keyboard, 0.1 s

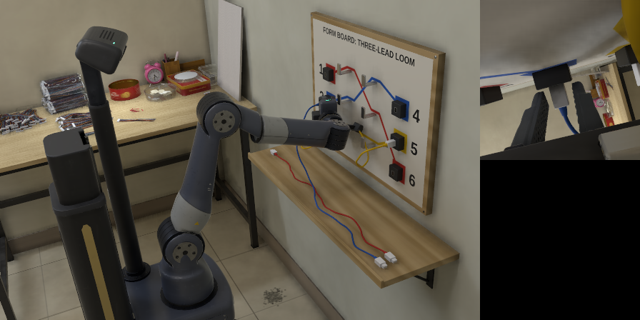R 200 625 1551, -1 0 100, 0 100 0, 30. Base. Camera 844, -4 45 89, 100 9 0

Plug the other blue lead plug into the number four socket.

> s2
